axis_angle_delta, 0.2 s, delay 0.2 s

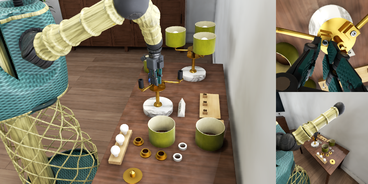R 604 -295 222, 0 0 -100, 96 28 0, 15. Base. Camera 0 -1370 937, 35 77 -53, 89 -46 -7

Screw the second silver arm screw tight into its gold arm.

position: 0.5 0.2 -0.2; rotation: 0.01 0.02 1.00 16.6; gripper: 0.1
base: 0.0 0.0 0.0
